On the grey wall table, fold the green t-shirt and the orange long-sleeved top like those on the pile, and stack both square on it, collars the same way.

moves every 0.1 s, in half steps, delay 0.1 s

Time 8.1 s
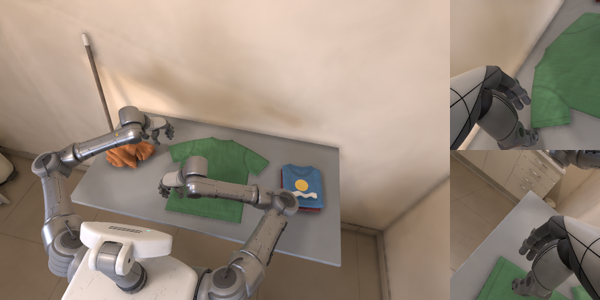C552 R449753387500600500402500520039t514523634i525579636m506578635r489580631e554733364 L433743454499600500426499433041t514478634i525421635m506421635r489419631e339717396

R494522496t500508498i500495499m500496499 L513534511502516500500t500499500i500502500m500502500r500501500
R496520496t500501500i500499500m500499500 L516534509502516500500t500496499i500503499r500501500
R496520496t500506499i500496499m500498499 L516536509500516500500t499504501i501497501
R496520496t499497501i500502500m500501500 L515536511500516500500
R494520496 L515536511500516500500
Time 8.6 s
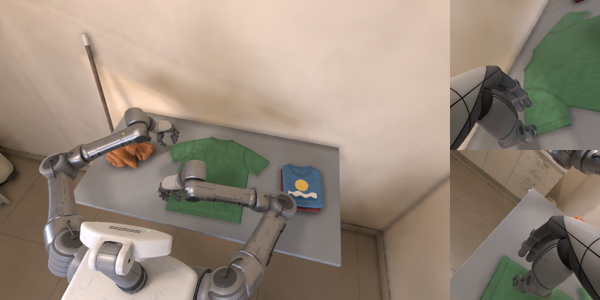C552 R447760387500600500402500520030t515528633i525574635m506575635r489577631e552738363 L437754458500600500415500447032t515473634i525425635m506424635r489423631e344723397

R494520498m500501501 L515534511500516500500
R494520496t500499500 L513534511502516500500
R496520496 L513534511502516500500
R496520496 L515534511500516500500
R496516498 L514528507500512500500
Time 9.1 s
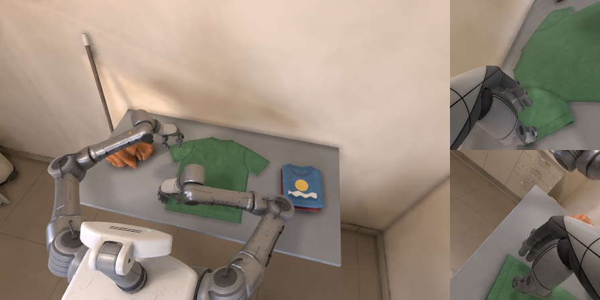C552 R446765386500600500402500520034t514525634i525576635m506576636r489577631e551742362 L440764461500600500408500461034t514475634i525424636m506424635r489423631e350727399

L508514502
hold
R500498496
hold
L500498498500502500500
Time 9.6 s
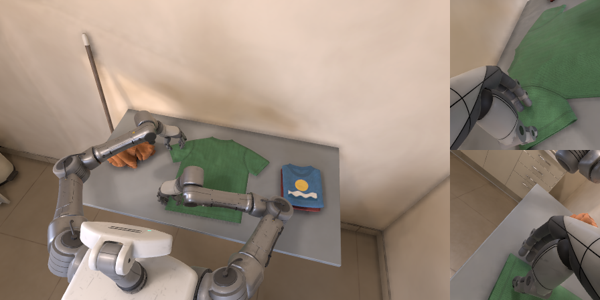C552 R445767386500600500402500520034t514526634i525576635m506576636r489577631e551743362 L442767462500600500407500464034t514475634i525424636m506424635r489423631e351728399

hold
R502498496
hold
hold
hold
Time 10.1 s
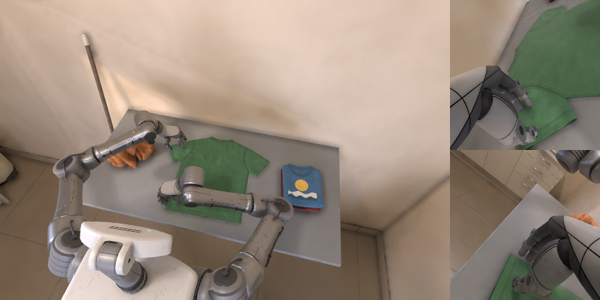C552 R445767386500600500402500520034t514526634i525576635m506576636r489577631e551743362 L442767462500600500406500465034t514475634i525424636m506424635r489423631e351728399

hold
Re498502496 Le502492500
Re498498492 L500500498e504488500
R500500498e501494490 Le504488498
Re501490488 Le506488496
Re501488486 Le506486496
Re501486484 Le506482496
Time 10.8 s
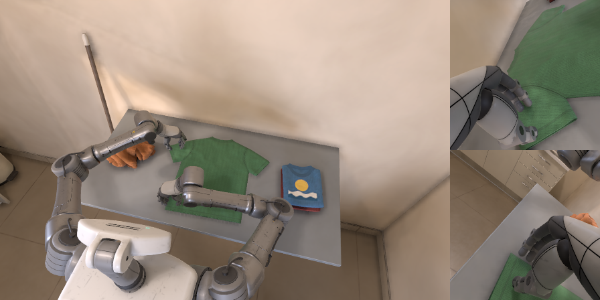C552 R445767386500600500402500520034t514526634i525576635m506576636r489577631e551742360 L442767463500600500406500465034t514475634i525424636m506424635r489423631e351725399

Re501486484 Le506482496
Re501484486 L502498496e508484496
Re501486488 Le508486496
R500496498e501488490 L502496498e506486498
Re500492492 Le506490498
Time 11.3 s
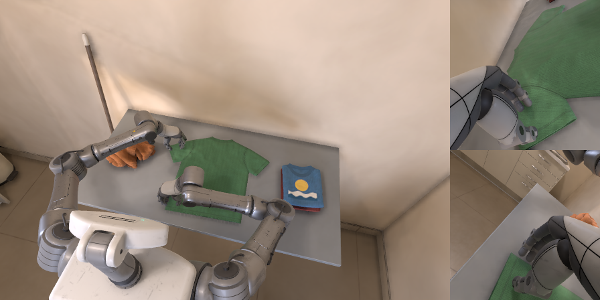C552 R445767386500600500402500520034t514525634i525576635m506576636r489577631e551737356 L442767462500600500406500465034t514475634i525424636m506424635r489423631e352719398

hold
hold
hold
hold
hold
R502502496 L500500498
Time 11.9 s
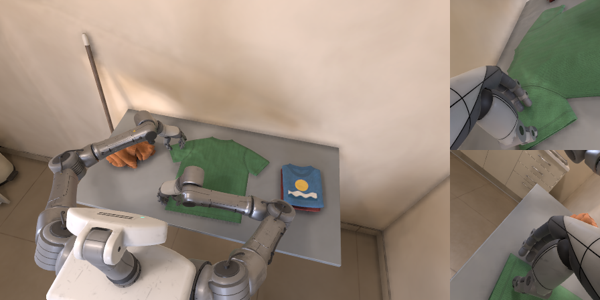C552 R445767386500600500402500520034t514525634i525576635m506576636r489577631e551737355 L442767463500600500406500465034t514475634i525424636m506424635r489423631e352719397

R504508496 L502506498
R506512498 L502510498
R506512498 L504510496
R504510496 L504508496500498498500
R502510496 L502508498
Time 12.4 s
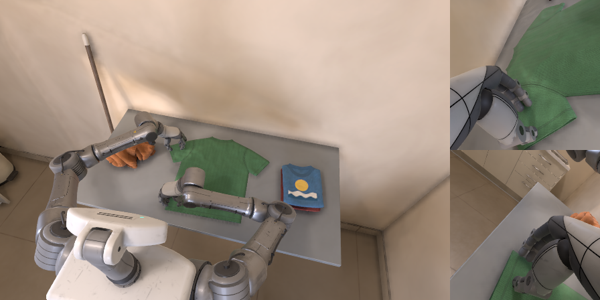C552 R446769386500600500402500520034t514525634i525576635m506576636r489577631e551738354 L442769463500600500406500465034t514475634i525424636m506424635r489423631e352720397

R502506498
hold
hold
L502498496
hold
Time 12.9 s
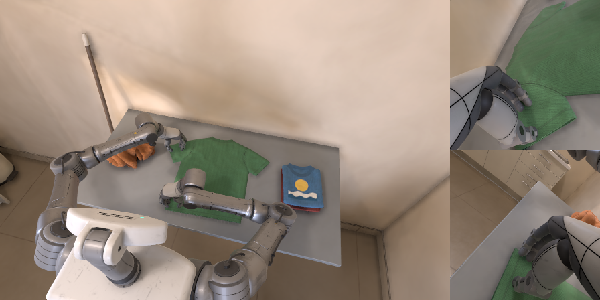C552 R447771386500600500402500520034t514525634i525576635m506576636r489577631e552739353 L442771463501600500407500464034t514475634i525424636m506424635r489423631e352721397

R500500496 L500500498
R500502498 L500502498
R500504498
L500502498
R502502496 L500504498
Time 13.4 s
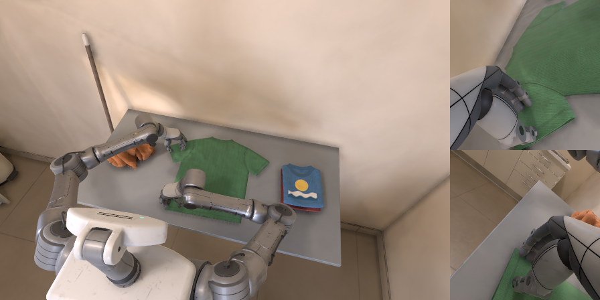C552 R446772386500600500402500520034t514525634i525576635m506576636r489577631e552739353 L442771463501600500407500464034t514475634i525424636m506424635r489423631e353721397

R502504498 L500504496
R500504498
R500504498 L500500498i500500499
L502502498
Rm500501500 L502502498
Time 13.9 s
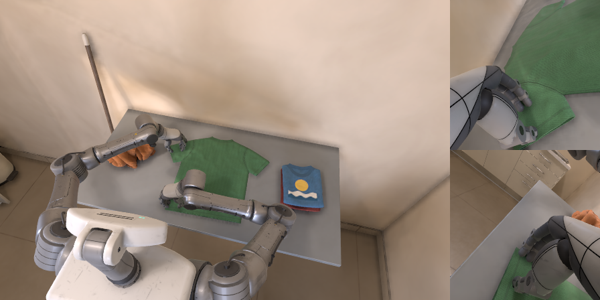C552 R446772386500600500402500520034t514525634i525576635m506575635r489577631e552739353 L442772463501600500407501464034t514475634i525424635m506424635r489423631e353722397

L500502498
L500504498
Ri500500501 Li499500500
Lt500499500
Rt500500501m501501501
Li500500501
Ri501501500
Rm500501500 Lm500499501
R502504498502500504500 L498504498502500496500
R502504496502500508500t500502500i500499500m500499500r500498500 L498504498502500494500t500498500i500501500m500501500r500502500
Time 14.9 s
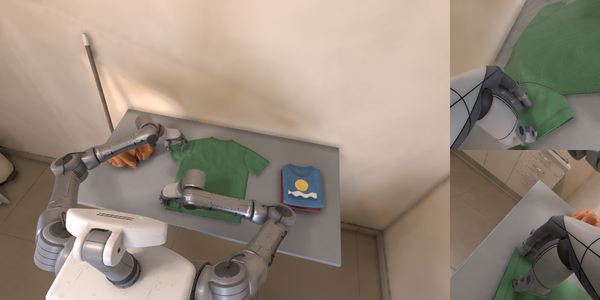C552 R446772386500600500402500520034t514526635i525576636m507576635r489577631e552739353 L442772463501600500407501464034t514475634i524425636m506424635r489423631e353722397

R504504496i500498500 L500506498502500496500t500495499i500504499r500505500
R504506498t501504500i500497500m500498500 L504506500t501489498i500507498m500503499r500507500
R504506498t501506499i499497500r500496500 Lt502481495i499511497m500505498
R504506498t501514497i499493498m499496499r500494500 L506504498t502474492i499514496m500508498
R504506496t502523494i498488497m499493498r500494500 Lt502474490i499515495m500509497r500502500
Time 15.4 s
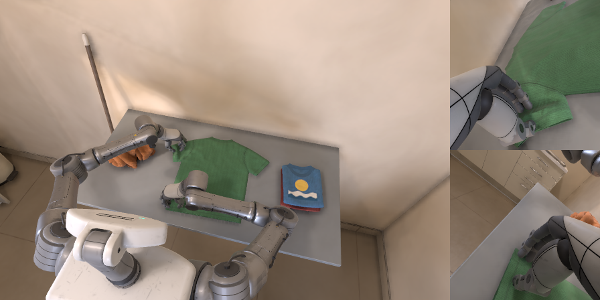C552 R447772386497600501402497520029t515529634i525573636m507574635r489573631e553740351 L443773463503600501407503464015t517461631i524433633m506428634r489430631e352723396

R504504496t503528490i499485495m499491497 L504500500t501481492i499512496m500508498r500503500
Rt502524490i499487496m500492498r500497500 L502500500t500487495i499510497r500504500
R504500496t500515494i499490497m500494499r500496500 L504502498t500488495m500504500r500504500
R504502496t500512495i499491497 L504502498t500489496i499510497r500504500
R504502498t500513494i499489496m500496499r500497500 L504504500t500490496i499510497r500503500
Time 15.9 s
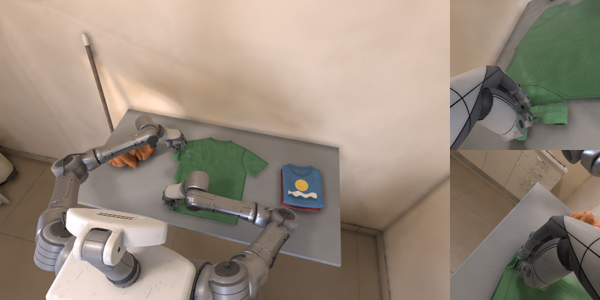C552 R448773385496600501402496520000t519549630i524564634m506565633r489565631e554741350 L444773463503600501407504464000t519452629i524438633m506437633r489436631e353723396

R504504498t500512495i499489497m500496499r500497500 L504504500t500490497i499510498m500502500r500503500
R506504498t500512495 L504504500t500488495i498511497m500503499
R506506498t500513494i498488496m500495499r500498500 L506504498t500486495r500502500
R506506498t501518492i498485495m500494498r500498500 Lt501483493i498513495m500504499r500502500
R506506498t501519491i498484494m500493498 L506504500t501482492m500504499
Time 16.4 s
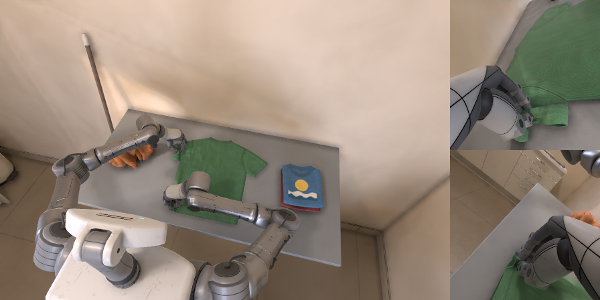C552 R449773385496600501402496520000t519548630i524563634m506563634r489563631e555741349 L444773463503600501407504464000t518453630i524439634m506439633r489439631e354723396

R508506498t502521490i498483494r500498500 Lt502479490i498516494m500506499r500502500
Rt502523489i498482493m500492497 L506506500t502477488i498517493m499506498
R508506496t502523488r500498500 Lt502476488i497518493m499506498r500502500
Rt502523488i497481492m499491496 L506506498t502475487m499507497r500502500
R506506496t502523487r500498500 Lt502475487
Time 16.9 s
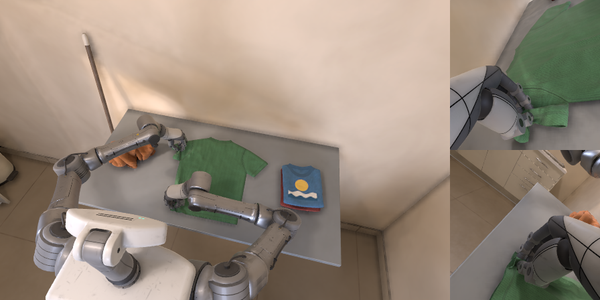C552 R450773385496600501402496520000t519550630i526563635m507563634r489560631e556740349 L445773464504600501407504464000t518453631i524440634m506441633r489441631e355723397

Rt502523487 L504504498t503474487i498519492
Rt502523488 Lt503474487r500501500
Rt502523488 L502506498t503474487
Rt502523488i496480492 Lt503474487i496519492m500507497r500502500
Rt502523488m500492497 Lt503474487
Rt502524488 Lt503473486
Rt502524488 L500508498t503473486m500508497
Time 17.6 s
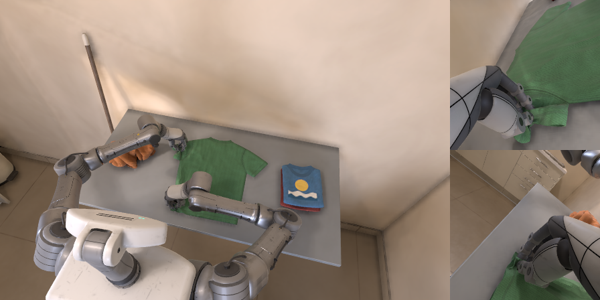C552 R450773385496600501402496520000t519550631i524563635m506561634r489559631e556740349 L446773464504600502407504464000t518452631i526441635m506441634r489444631e355723397

Rt502525487i498479491r500499500 Lt503473486
Rt502525487m500492496 Lt503473486i495519492r500501500
R502506498t502525486 Lt503472485i495519491m500508496
Rt502524487i493481492m500491496r500498500 Lt503472485
Rt502524487 Lt503472486i492517492m500509496
Rt502524487i493481492 Lt503472486
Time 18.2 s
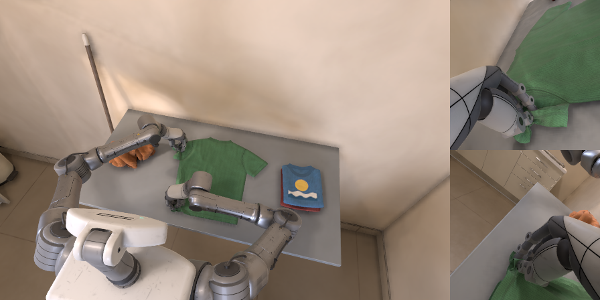C552 R450773385496600501402496520000t519551631i529561635m506561634r489558632e556740349 L446773464504600502407504464000t518452632i530444634m506441634r489445631e355723397

Rt502524487i496479491 Lt503472486i493518492
Rt502525487 Lt503471485i500522490r500501500
Rt502525487 Lt503470484
Rt502525487 Lt503471485
Rt502525486 Lt503470485
Rt502525486e504486506 Lt503470485
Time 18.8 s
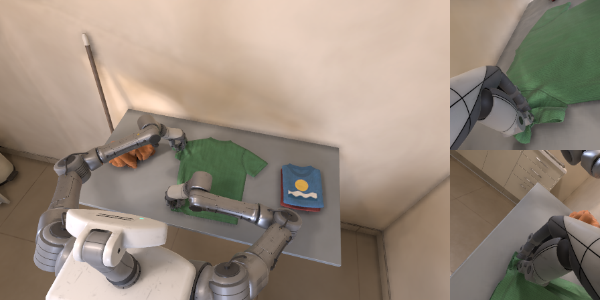C552 R450772385496600501402496520000t519551631i525562635m506560634r489557632e556740349 L446772464504600502407504464000t518453632i520440636m507442634r489446631e355723397

Rt503525486e515454519 Lt503471484
Rt503525486e522430529 Lt503471484
Rt503525486e520420533 Lt503471484
Rt503525486e514418533 Lt503471484
Rt503525486e508426529 Lt503471484
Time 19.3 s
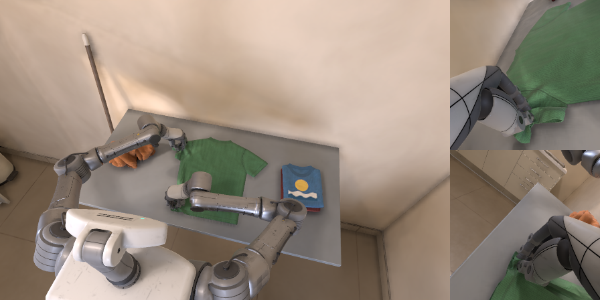C552 R450772385496600501402496520000t519551631i525562635m506560634r489557632e560727354 L446772464504600502407504464000t518453633i520439636m507442635r489446631e355723397

Rt503525486 Lt503471484
Rt503525486 Lt503471484
Rt503525486 Lt503471484
Rt503525486 Lt503471484
Rt503525486 Lt503471484
R502504498500500500500t503525486 L502502498500504502500t503471484
R502498498502500504500t503525486 L504482498498512506500t503471484
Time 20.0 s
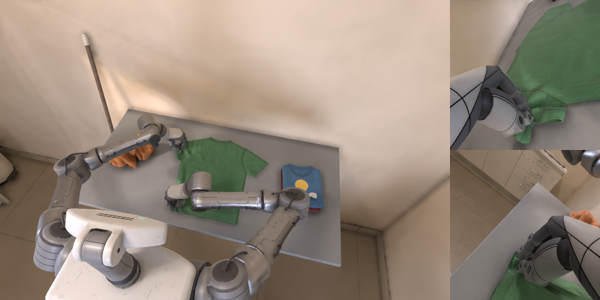C552 R450772385496600501402496520000t519551631i525562636m506560634r489557632e561718357 L446772464504600502407504464000t518453632i520439636m507442635r489446631e355723397

R504492498504500508500t503525486 L510462499495520510500t503471484
R508486496503500512500t503525486 L518446495497526510500t503471484
R508482492503500512500t503525486 L525444491499526510500t503471484
R510484493503500512500t503525486 L531448490497524512500t503471484
R510486495503500514500t503525486 L537456490497524512500t503471484
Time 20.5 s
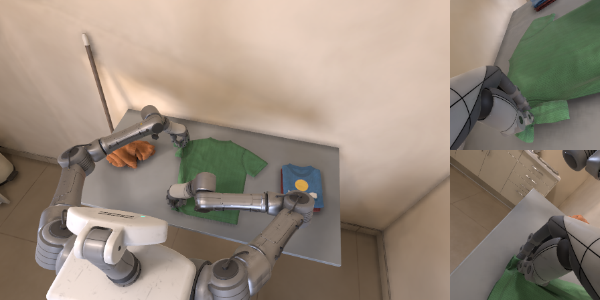C552 R451770385489599503403488519000t519550631i525563636m506560634r489557632e565719354 L449764464497600500402497481000t518453632i520439636m507442635r489446631e361715402

R512486497501500514500t503525486 L543460488499526512500t503471485
R514488495501500512500t503525486 L549464487499526510500t503471485
R516490495503500512500t503525486 L551468487499524510500t503471485
R516490495503500514500t503525486 L555476485501524512500t503471485
R516490493503500514500t503525486 L557482485501524512500t503471484
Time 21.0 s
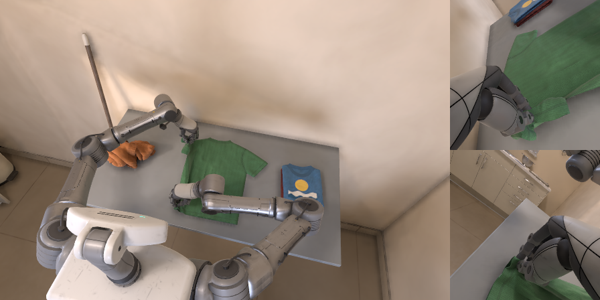C552 R455766385476597505405475519000t519550631i525563636m506560634r489556632e573719345 L461753461486599500401486506000t518453633i520439636m507442635r489446631e380705408

R516494493503500512500t503525486 L557488485501524510500t503471484
R516496495503500512500t503525486 L557494485503524510500t503471484
R514498495501500512500t503525486 L557500483503524510500t503471484
R514500495501500512500t503525486 L555508483503524510500t503471485
R514502495501500514500t503525486 L553514485503524510500t503471485
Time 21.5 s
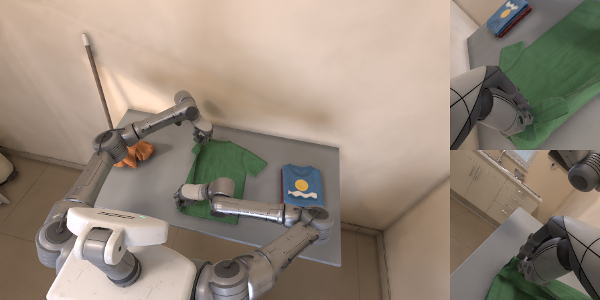C552 R458765384466594507408465518000t519550631i525563636m506560634r489556632e578718340 L475752458477597506406477525000t518453632i520439636m507442635r489446631e396702409

R512506495503500514500t503525486e515482487 L549520485505524510500t503471484
R510506495503500512500t503525486e513480491 L545526485505524510500t503471484
R510508495503498512500t503525486e512480493 L539530486506526508500t503471484
R508508494501498512500t503525486e508480498 L533534488506526508500t503471485i500523490
R506510494501500512500t503525486e506470506 L525540489508524508500t503471485
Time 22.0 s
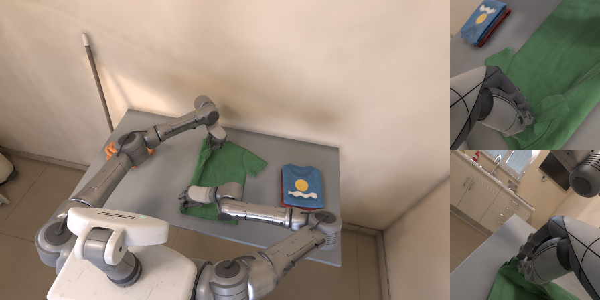C552 R462767383453588509414452516000t519550631i525562636m506560634r489556632e582715335 L488759455471594516418466546000t518452632i521439636m507442635r489446631e421701404

R502512498503502512500t503526486e502484504 L519544491508524508500t503471484m499509495
R500516500503502512500t503526486e499536480 L512546493508524508500t503471484m499510495r500501500
R500512496501500510500t503526486e498572460 L506540492506522506500t503471484
R498504492t503526486i496478491m499491496e498554470 L500522492504512504500t503471484
Rt503526486r500499500 Lt503471484
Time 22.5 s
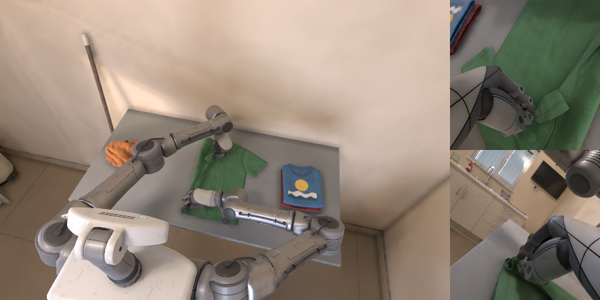C552 R464770383444582511419443516000t519551631i525563636m506560634r489556632e583722329 L493770455468591527432458560000t518452632i528442635m506442634r489447631e432703398

Rt503525486m500491496 L494498496502500500500t503471484
Rt502525486 L494498498t503471484
Rt503525486i503475490 Lt503471484
Rt503525486 Lt503471484
Rt503525486 Lt503471484
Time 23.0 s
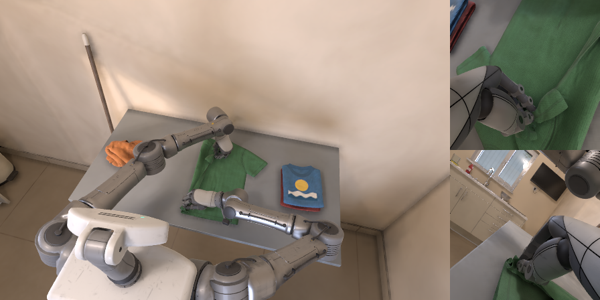C552 R463770383444582511419443516000t519551631i520564636m506558634r489555632e583722329 L493770455468591528432457560000t518452632i528442635m506442634r489447631e432704398

R494498498t503525486m499491496r500499500 Lt503471484
R492498498t503526486 Lt503471484
Rt503526486 Lt503471484
R494498496t503526486 Lt503471484
Rt503526486 Lt503471484
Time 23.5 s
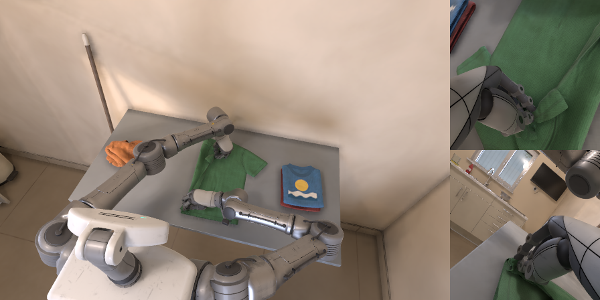C552 R463770383444582511419443516000t519552631i528560636m506559634r489555632e583722329 L493770455468591528432457560000t518452632i528442635m506442634r489447631e432704398

Rt503526486 Lt503471484
Rt503526485 L494498496t503471484
R490498499t503526485 L488494497498498496500t503471484
R484496501500500498500t503526485 L480490499496496494500t503471484
R480496503500500496500t503526485 L476488501494496494500t503471484
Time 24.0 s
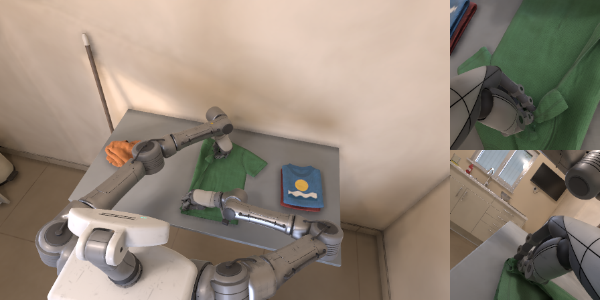C552 R462770383445582511419443516000t519552631i528561636m506559635r489555632e583723329 L492770455469591527431459559000t518452632i528442635m506442634r489447631e431704399

R482494501t503525486 L480490501494496494500t503471485i493519491
R490496497500500496500t501516492i494485493m500493497r500502500e496500508 L490492497496496496500t502480491i495514494m500506497r500498500
R498496496t499500500i496494498m501498500r500505500e500494504 L498494494498496496500t500496499i495504498m500501500r500494500
R500494496500502496500t497487503i498502500m501504501r500508500e500494504 L500494494t498510502i496495500m500495501r500488500
R500494496498502496500i498500499m501502500r500505500e500496502 L498494494498498498500t499508502i497498500m500498501r500494500
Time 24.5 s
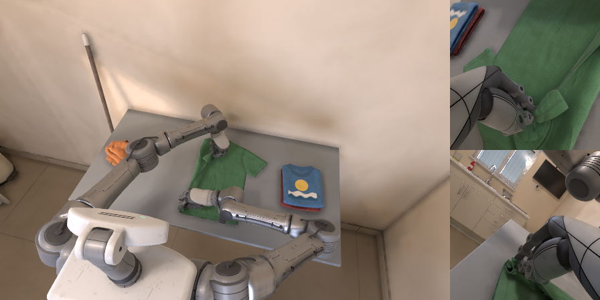C552 R461769383448584511417447516000t518548632i526562636m506560635r489559632e581723331 L490768455472593523427464558000t518454633i526440636m507441635r489442631e424704402

R500496496498500496500t497485502i498503499m500505500r500506500e500496504 L498494494498496498500t498511502i498495500m500494501r500494500
R500496498500500496500t499495501i499501500m500501500r500501500e500494504 L498494494498496496500t499505501i499498500m500498500r500499500
R500496498500500496500t499496500i500504500m500504500r500504500e500492506 L498496494498496496500t499505500i500495500m500496500r500496500
R500494498500500496500t500499500i500502500m500502500e500494504 L498494494t500500499i500499500m500500499r500499500
R500496496498500496500t499496500i500505500m500505500r500506500 L500496492498498498500t500503499i500496500m500496500r500496500
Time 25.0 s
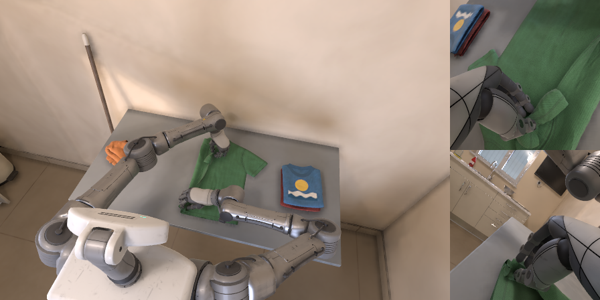C552 R462768383451586510415450517013t516535634i525565635m507565635r489565632e582723331 L491767454474594520424467556013t516464634i525435635m507436635r489435631e423704402

R500496496498500496500t500499500i500502500m500501500r500502500 L500494494498498498500t500501500i500499500m500499500r500499500
R498496496500500496500t499497500i500504500m500504500r500504500 L500494494498496498500t499504500i500496500m500495500r500495500
R500494496500500494500t500499500i500501500m500501500r500501500 L500494494498496496500t500502500i500498500m500498500r500498500
R506494494498500494500t499496500i500505500m500505500r500505500 L506494492496494494500t499505500i500495500m500495500r500495500
R512494495498500492500t500499500i500501500m500501500r500501500 L513494491494492492500t500501500i500498500m500499500r500499500
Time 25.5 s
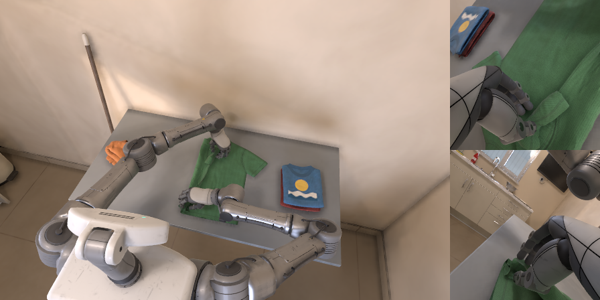C552 R463767383454589510413454517021t516532634i525569635m507569635r489570632e582722331 L492766453476596517422470554020t516468634i525431635m507431635r489431631e422705402

R516496493499500490500t499496500i500504500m500504500r500504500 L515492491494492492500t499504500i500496500m500496500r500496500
R516496493499500490500t500499500i500501500m500501500r500501500 L515492491494492492500t500502500i500498500m500498500r500498500
R514496495499500490500t499495500i500504500m500504500r500504500 L515492491494492492500t499505500i500495500m500495500r500495500
R514496493499500490500t500499500i500501500m500501500r500501500 L515494491494492492500t500501500i500499500m500499500r500498500
R514496493497500490500t499496500i500504500m500504500r500504500 L515494491496492492500t499504500i500496500m500496500r500496500
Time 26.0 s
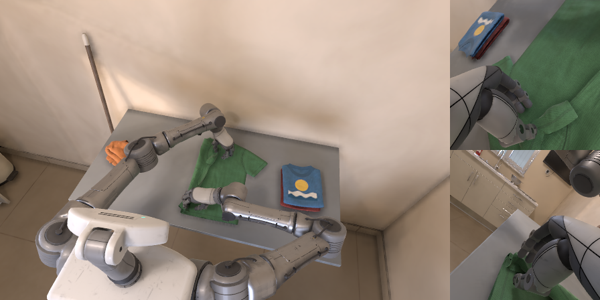C552 R468767382462592509410461518029t515528634i525573635m507573635r489574632e584718330 L497765451481598511416478550029t515472634i525426635m507427635r489426631e424705402

R518492493497502490500t499494500i500506500m500506500r500506500 L513488489496490492500t499506500i500494500m500494500r500494500e498496502
R528474496497508488500i500507500m500507500r500506500 L507474486497482490500
R540458496495516484500i500504500 L501460482497474488500m500496500
R544450497493520484500m500502500 L497454480497470488500
R544448497493520484500 L499452480497470488500t500501500
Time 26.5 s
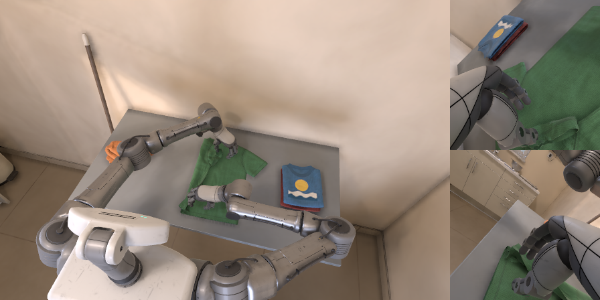C552 R477761381473596507408472527042t514522634i525580635m507580635r489580632e587712327 L500760448488599506408487536042t514478634i525420635m507420635r489420631e416705404

R546448499493520484500 L501454480497470488500
R540454500495516484500e511470487 L501456482495474488500
R516466501497510486500e488574491 L497468486497480490500
R512478499498508492500e455678481 L496480492498488494500
R514482499498506494500e425714482 L498486494498492496500
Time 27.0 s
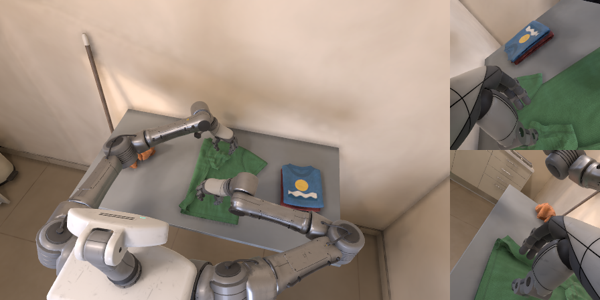C552 R487749381487599506410486541042t514522634i525580635m507581635r489581632e588719321 L501749444497600501401497514042t514478634i525420635m507420635r489420631e402707407

R520484499498506494500e396702494 L500486492498492496500
R516484501498506494500e365682514 L498486492498492496500
R512484501498508494500e338660529 L494486494498492496500
R510490497496506494500e346618533 L496486494498492496500
R504498494e407560523
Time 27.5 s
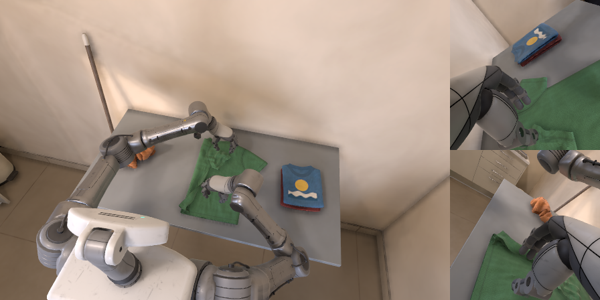C552 R492746381490599505412489547042t514522634i525580635m507581635r489581632e554763322 L501746443501600500400501507042t514479634i525420635m507420635r489420631e399707407

R500500496e465518512
R500498498500500498500
hold
hold
hold
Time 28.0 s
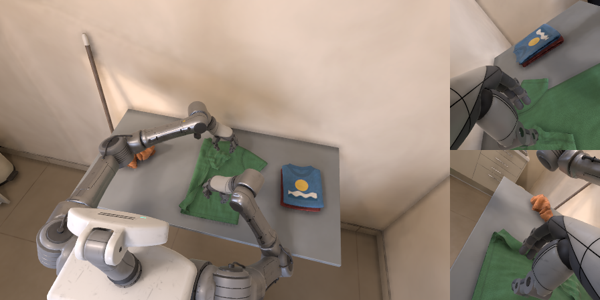C552 R493746380491600505412490547042t514522634i525580635m507581635r489581632e550765323 L502746442501600499400501506042t514479634i525420635m507420635r489420631e399707407

R496498500 L494496498
R496498500 L494496498
hold
hold
hold
Re514490499
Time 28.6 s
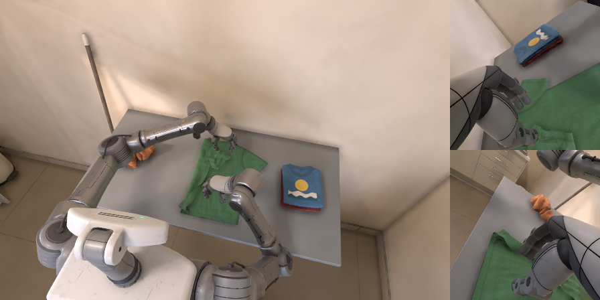C552 R492746381492600504412490547042t514522634i525580635m507581635r489581632e550765324 L501746442501600499400501506042t514479634i525420635m507420635r489420631e398707408

Re536478494
Re541474492
hold
hold
hold
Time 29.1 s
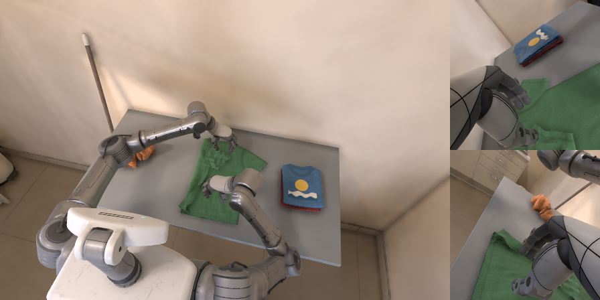C552 R492746381492600505412491547042t514522634i525580635m507581635r489581632e556761323 L501746442501600499400501506042t514479634i525420635m507420635r489420631e398707407

L469502482502502500500t500498500i500501500m500502500r500502500
L440504466500504498500t500495500i500502500r500504500
L424506460500506496500t501483497i499509499m500505499e416518499
L424506458498508496500t500498500i500502500m500502500
L426508458498508496500t500499500i500504500m500504500r500503500
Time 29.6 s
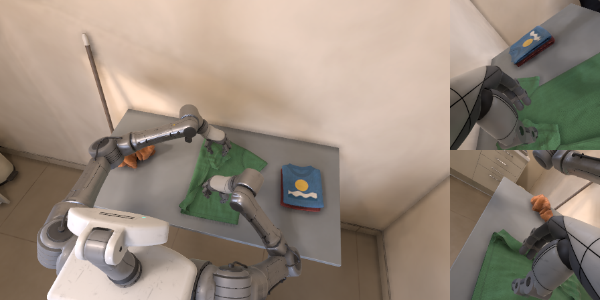C552 R492746381491600505412490547042t514522634i525580635m507581635r489581632e556761323 L492747437502600500400502508034t515473634i524423635m507422635r489423631e386710407

L430506458498506496500t499499500m500501500r500505500
L428506458498506498500t500502500i501500500m500501500r500501500
L428506458498506498500t500498500i500502500m500503500r500503500
L428506460498508498500t500499501i500504500m500504500r500504500
L428508460498508498500m500505500r500505500
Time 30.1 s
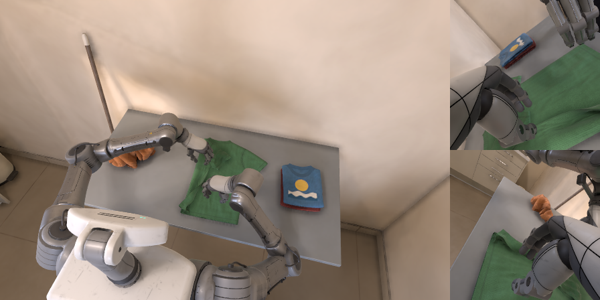C552 R492746381491600505412490547042t514522634i525580635m507581635r489581632e556761323 L473749427506600500401506514029t515471634i525426635m507425635r489426631e365714403

L428508458498506496500t500497500i500504500m500505500r500505500
L430508456498506496500t501496500i500504500m500505500
L443514451498506498500t500496499i500502500m500501500
L459522446498504498500t501487497i499507498m500503499r500502500
L467526442498502498500t500499500i500502500m500502500
